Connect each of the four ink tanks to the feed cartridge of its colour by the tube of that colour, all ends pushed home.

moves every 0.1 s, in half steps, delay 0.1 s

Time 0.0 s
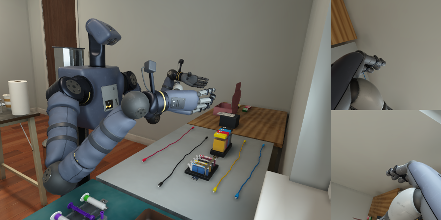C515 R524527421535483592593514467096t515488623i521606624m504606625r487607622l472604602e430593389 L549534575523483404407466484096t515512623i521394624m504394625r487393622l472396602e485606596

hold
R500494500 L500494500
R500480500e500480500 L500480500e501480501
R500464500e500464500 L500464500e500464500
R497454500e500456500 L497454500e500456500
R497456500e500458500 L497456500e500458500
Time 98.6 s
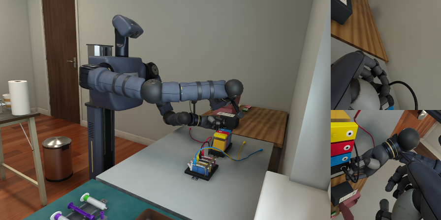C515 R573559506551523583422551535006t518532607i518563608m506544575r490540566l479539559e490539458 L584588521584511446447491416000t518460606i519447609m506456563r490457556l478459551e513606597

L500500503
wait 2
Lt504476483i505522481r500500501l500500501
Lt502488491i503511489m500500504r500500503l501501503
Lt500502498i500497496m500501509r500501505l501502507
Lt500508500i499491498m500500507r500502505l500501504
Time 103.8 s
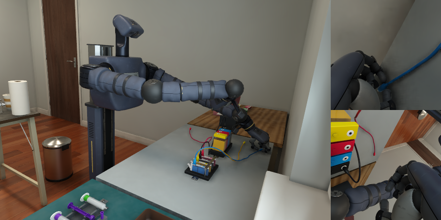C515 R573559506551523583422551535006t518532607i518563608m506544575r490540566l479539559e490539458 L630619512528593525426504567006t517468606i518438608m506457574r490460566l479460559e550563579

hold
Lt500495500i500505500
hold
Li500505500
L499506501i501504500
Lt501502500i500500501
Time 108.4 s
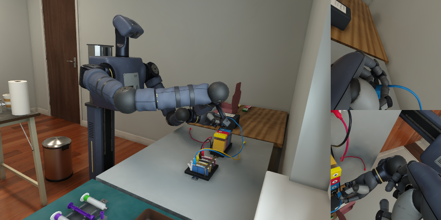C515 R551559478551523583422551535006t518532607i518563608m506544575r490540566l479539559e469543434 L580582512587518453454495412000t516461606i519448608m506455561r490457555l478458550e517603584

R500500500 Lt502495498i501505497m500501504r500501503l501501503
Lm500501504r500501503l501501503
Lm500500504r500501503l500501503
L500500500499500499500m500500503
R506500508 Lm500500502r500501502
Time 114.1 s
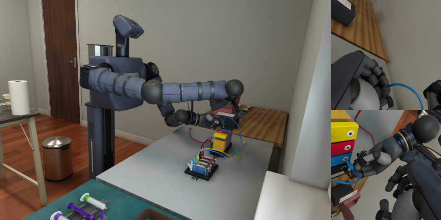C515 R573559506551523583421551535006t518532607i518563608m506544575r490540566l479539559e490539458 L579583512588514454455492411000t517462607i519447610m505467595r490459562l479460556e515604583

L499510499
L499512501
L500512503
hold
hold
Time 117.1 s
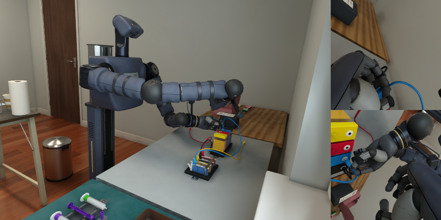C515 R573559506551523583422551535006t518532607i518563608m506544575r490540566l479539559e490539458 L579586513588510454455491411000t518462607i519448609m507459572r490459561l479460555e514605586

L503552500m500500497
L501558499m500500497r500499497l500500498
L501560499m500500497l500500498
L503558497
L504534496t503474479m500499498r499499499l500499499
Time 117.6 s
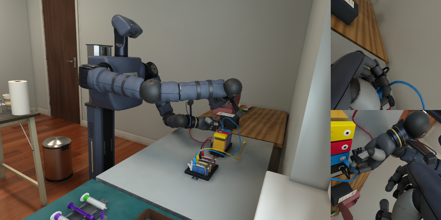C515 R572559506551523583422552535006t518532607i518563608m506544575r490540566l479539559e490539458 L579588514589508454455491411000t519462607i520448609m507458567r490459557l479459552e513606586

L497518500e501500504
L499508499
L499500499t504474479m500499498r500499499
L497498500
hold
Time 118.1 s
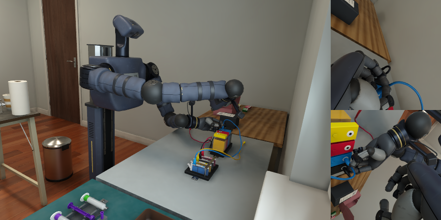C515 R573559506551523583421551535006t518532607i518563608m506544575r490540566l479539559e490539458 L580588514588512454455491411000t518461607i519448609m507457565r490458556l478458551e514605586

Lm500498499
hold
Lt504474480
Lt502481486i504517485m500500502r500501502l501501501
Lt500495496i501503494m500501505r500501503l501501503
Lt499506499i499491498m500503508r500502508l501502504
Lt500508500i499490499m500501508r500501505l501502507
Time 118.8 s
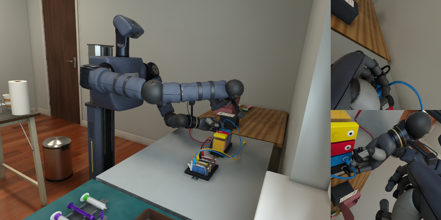C515 R573559506551523583421551535006t518532607i518563608m506544575r490540566l479539559e490539458 L580588513588512454455491411000t518461606i519446608m507456566r490458559l479459553e514605586

Lt500509501i499491500
Lt500504501i499493501m500499503r500500502
Lt499500500r500500502l500500501
L499500501t500499500r500500502
L485494507501502501500r500500502
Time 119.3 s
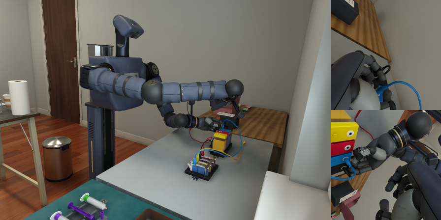C515 R573559506551523583421551535006t518532607i518563608m506544575r490540566l479539559e490539458 L579587514588512454455491411008t517469606i518435608m507456574r490459565l479461560e514605586

L472488517506504503500i499500500
L472480523520510508500i500502500
L478474526534518516500i500503500e496504527
L482476536544522521500e501502534
L481482546547524520500e498502540
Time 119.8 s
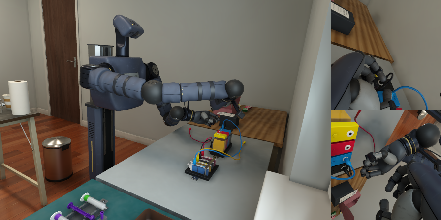C515 R573559506551523583421551535006t518532607i518563608m506544575r490540566l479539559e490539458 L572583520580533449445505417007t518468606i518437608m507456574r490459566l479461560e513606593

L480488555547524520500i500501500e492504543
L478494563548524522500e477510539
L478502568548524522500e467512534
L480508572548522522500e468510536
L483512572548522522500e468510530
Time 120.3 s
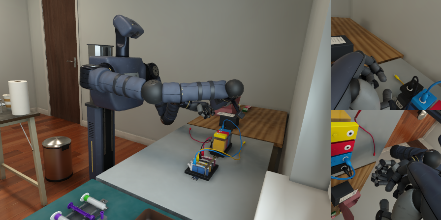C515 R573559506551523583421551535006t518532607i518563608m506544575r490540566l479539559e490539458 L566584537558569456425524438006t518468606i518438608m507456574r490459566l479461560e507609604

L487516571548524522500e478506531
L495522562548524522500
L504526557548524522500
L507528556548524522500
L501530559548524522500
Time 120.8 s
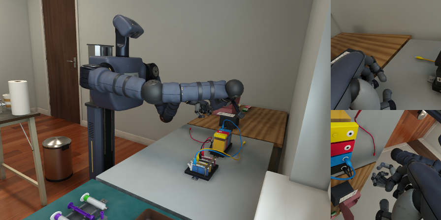C515 R573559506551523583421551535006t518532607i518563608m506544575r490540566l479539559e490539458 L564590553535591479410527466006t518468606i518438608m507456574r490459566l479461560e507607612

L494530558547524520500
L487532557547524520500
L482530550547522520500e475512503
L478530543544520521500e428552445
L472528532538518518500e415556426
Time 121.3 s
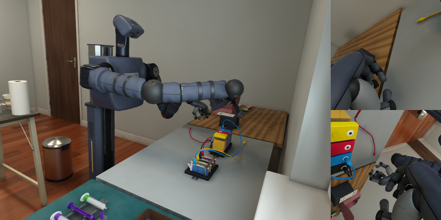C515 R573559506551523583421551535006t518532607i518563608m506544575r490540566l479539559e490539458 L560598570515598515401516497006t518468606i518438608m507456574r490459566l479461560e509603623

L475522523533516515500e433538440
L483516514524512510500e458520457
L490512507517508508500e477512472
L496506501510504504500e490504485
hold
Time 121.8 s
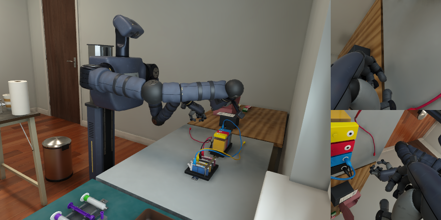C515 R573559506551523583421551535006t518532607i518563608m506544575r490540566l479539559e490539458 L555603575507593536401503511006t518468606i518438608m507456574r490459566l479461560e494612608

hold
hold
L490512507e473506502
L478526514e448508514
L465540519
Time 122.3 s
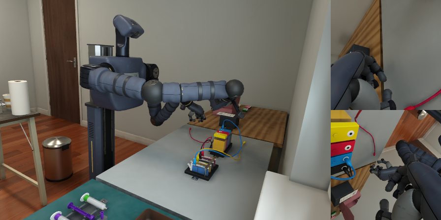C515 R573559506551523583421551535006t518532607i518563608m506544575r490540566l479539559e490539458 L552606576507593536401503511006t518468606i518438608m507456574r490459566l479461560e488613609

L461548523
L468552519
L479550513
L490542504
L496530501
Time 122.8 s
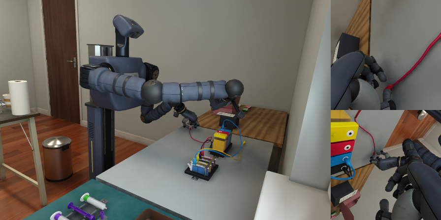C515 R573559506551523583421551535006t518532607i518563608m506544575r490540566l479539559e490539458 L545618580507593536401504511006t518468606i518438608m507456574r490459566l479461560e472612619

L500516500
hold
hold
hold
L500506500t500496501i500504501
hold
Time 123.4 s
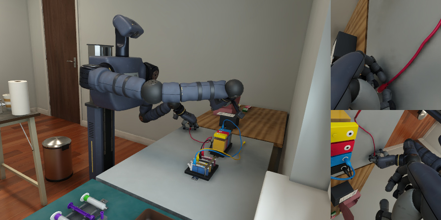C515 R573559506551523583421551535006t518532607i518563608m506544575r490540566l479539559e490539458 L545620580508593536401504511006t517468606i518438607m507456574r490459566l479461560e471612619

Li500505501
Lt501498500i501505500
hold
Lt501503500i500500501
Lt501493496i501508496m500500499r500500498l500500499
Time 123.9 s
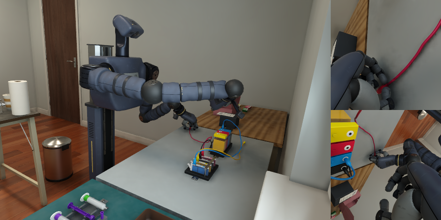C515 R573559506551523583421551535006t518532607i518563608m506544575r490540566l479539559e490539458 L546619580508593536401504511000t517464606i519443607m507456574r490459566l479461560e471612619

Lt502483490i503516490m500500497r500500497l500500497
Lt504477485i505521485r500500497
Lt504479486m500500497r500500497l501499497
L500500500i504519487m500500497r500500497
L500494500t503479486i504520487m500500497r500500497l501499498
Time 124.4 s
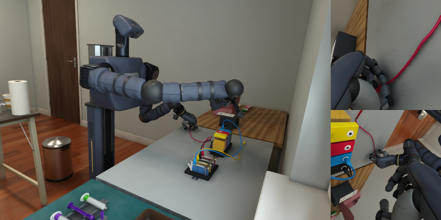C515 R573559506551523583421551535006t518532607i518563608m506544575r490540566l479539559e490539458 L546620580508593536401504511000t518460604i519447605m507456569r490459562l479460556e471612619

L507478496i505520486m500500497r500500497l500500498
L517460488t503481488i504518488m500500497l500500498
L520460486t503484491i503515490m500500497r500499497l500500498
L511478491t502488494i502512493m500500497l500499498
Lt502491496i502510495m500500497r500499498l500499498
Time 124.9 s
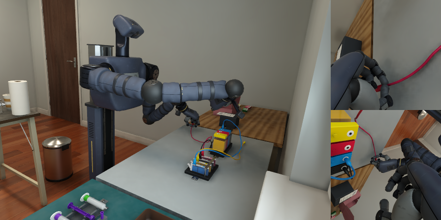C515 R573559506551523583421551535006t518532607i518563608m506544575r490540566l479539559e490539458 L549613578508593536401504511000t517460605i519448607m507456565r490459558l479460553e477613614

Lt502492496i501508495m500499498r499499499
Li501509494m500499500
Lt503490495i502510494
hold
Lt502491496i500508495l500500501
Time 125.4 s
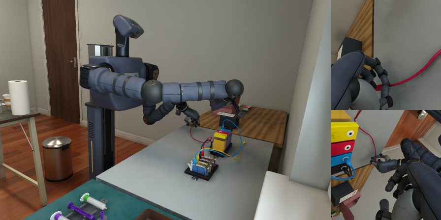C515 R573559506551523583421551535006t518532607i518563608m506544575r490540566l479539559e490539458 L549613578507593536401504511000t516461606i519448608m507455563r490458556l478459551e478613614

Lt502494497i501506496m500500502r500500501
Lt502496498i501504497m500501503r500500502l501501502
Lm499501504r500500503l501501503
Li501505497r500501503
L503494491496496499500m500500503
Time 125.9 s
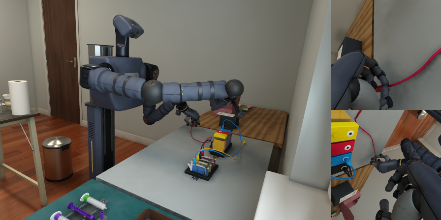C515 R573559506551523583421551535006t518532607i518563608m506544575r490540566l479539559e490539458 L549613578507593536401504511000t516462606i519447608m506456567r490458559l479460554e478613614

L507486473487490496500r500500502l500500501
L515474447476480490500e520510439
L523462422466472486500
L528454408460466484500
L530452401459464482500e522496391
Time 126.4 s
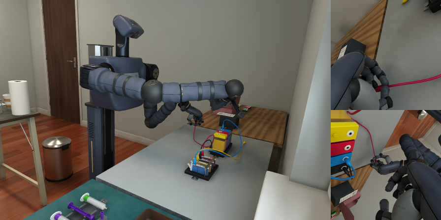C515 R573559506551523583421551535006t518532607i518563608m506544575r490540566l479539559e490539458 L553606564510598518401512493000t516462606i519447608m507456569r490459562l478460555e482615601

L530454401457464481500l501501501e537488422
L528456405457466478500e553486454
L528460410457466475500m500500501e548486462
L526464413454466475500t502495498e543486467
L524466418454468475500i501506497m499500500l500499499e535486470
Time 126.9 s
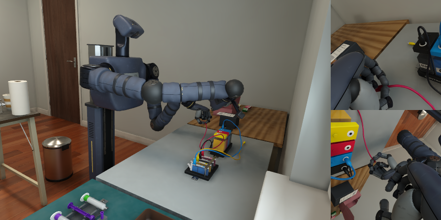C515 R573559506551523583421551535006t518532607i518563608m506544575r490540566l479539559e490539458 L562595538530594486413521455000t516462606i519447608m507456570r490459562l479461556e493612581

L523470425454468472500t502494497i501506496m500500499r500500499e535484478
L520474430454470470500t502493497i501507496m500500498e529486484
L520480436454472470500e522488486
L520484442454476470500t503492496i502508495m500500498r500500498l501500499e524490490
L518486447453478468500e511494489
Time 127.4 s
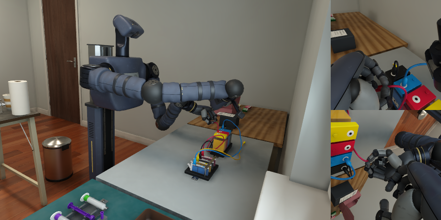C515 R573559506551523583421551535006t518532607i518563608m506544575r490540566l479539559e490539458 L570586516563568462438515423000t516461606i519447608m507456568r490459561l478460555e503608574

L518490453454480467500t503491495i502509494l500500498e510494493
L515494459454482467500t502490495m500499499r500499498e514492497
L514496466457484470500t502489494i500510493m500499498l500499499e508496497
L511500474464490474500i502511493l500499499
L508502480471494478500t503488493r500499499
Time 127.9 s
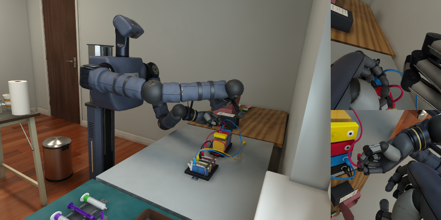C515 R573559506551523583421551535006t518532607i518563608m506544575r490540566l479539559e490539458 L575583505584530455453498412000t517461606i521448608m507455565r490458558l478459553e505607572

L505502489480496483500i501512492m500500499l500500499
L503500494487496490500
L500500497493498496500
Lt503487492m500500499r500500498l500499499
L500500500
